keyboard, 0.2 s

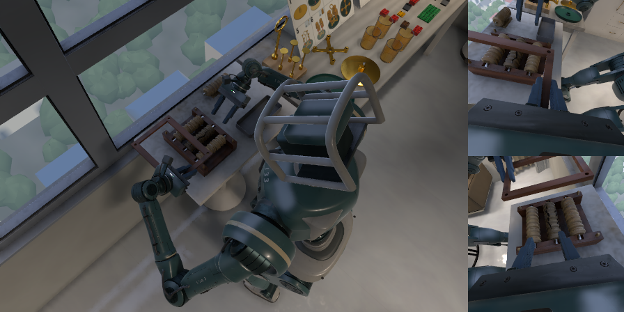R -12 1099 733, -53 63 -57, -73 1 69, 48. L -106 1092 506, 57 56 60, 72 0 -69, 16. Base. Camera 1977, 3 89 46, 100 -4 0

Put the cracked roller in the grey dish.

R> a31 f10 s16 L> a24 r3 s27 x16
